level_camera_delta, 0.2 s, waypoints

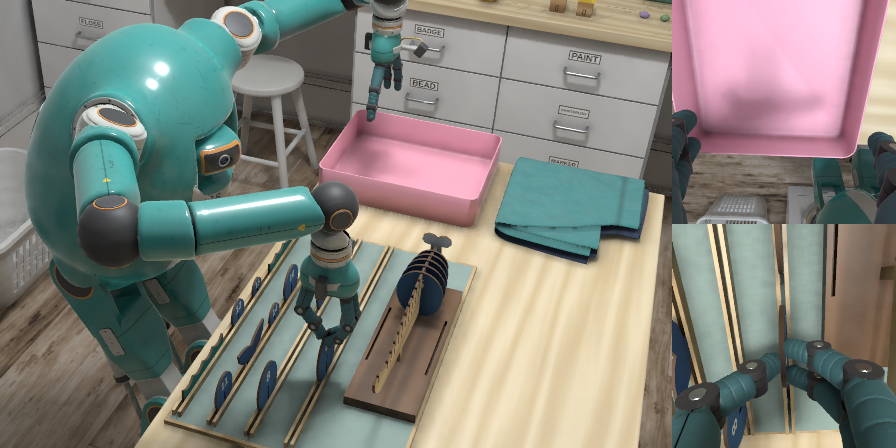R 24 962 1106, 0 100 2, 94 1 -33, 0, tips 0 -9 145, 12 7 146, -12 7 146. L 128 873 1727, 1 100 0, -34 0 -94, 126, tips 0 75 145, 12 -74 147, -12 -74 147. Base. Camera 1062, 2 57 82, 100 -4 0

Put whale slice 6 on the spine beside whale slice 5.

R504474503499495500500t500521488i500484492m500484492 L500500500 B500500500
